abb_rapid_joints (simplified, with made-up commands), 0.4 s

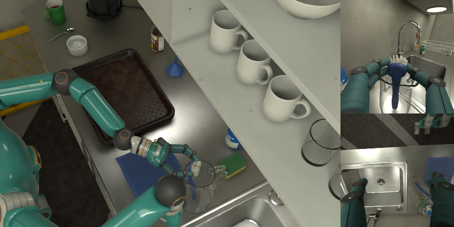R joints 170 92 -125 68 -68 115 94, 441 -499 287, 0 0 -100, 0 100 0, 126, tips 0 -75 146, 12 74 147, -12 74 147. L joints 132 11 -87 64 -156 31 0, 608 -346 235, 67 -73 -13, -74 -67 -1, 31, tips 0 25 145, 12 -22 146, -12 -25 146. Torso joints 412. Camera 224 -848 1422, 29 49 -82, 88 -47 3
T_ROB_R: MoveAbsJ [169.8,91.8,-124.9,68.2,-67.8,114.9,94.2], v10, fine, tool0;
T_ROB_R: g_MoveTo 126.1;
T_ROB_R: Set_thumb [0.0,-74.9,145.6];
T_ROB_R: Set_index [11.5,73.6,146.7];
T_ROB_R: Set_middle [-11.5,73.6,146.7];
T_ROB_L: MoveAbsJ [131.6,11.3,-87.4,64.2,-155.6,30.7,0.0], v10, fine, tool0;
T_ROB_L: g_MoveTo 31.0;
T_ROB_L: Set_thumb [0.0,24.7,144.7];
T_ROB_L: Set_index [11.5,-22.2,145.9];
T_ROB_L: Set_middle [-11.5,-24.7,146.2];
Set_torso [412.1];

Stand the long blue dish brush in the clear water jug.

T_ROB_L: MoveAbsJ [131.6,11.3,-87.5,64.2,-155.5,30.7,0.0], v10, fine, tool0;
T_ROB_L: g_MoveTo 30.8;
T_ROB_L: Set_thumb [0.0,25.9,144.8];
T_ROB_L: Set_index [11.5,-24.2,145.9];
T_ROB_L: Set_middle [-11.5,-25.8,146.2];
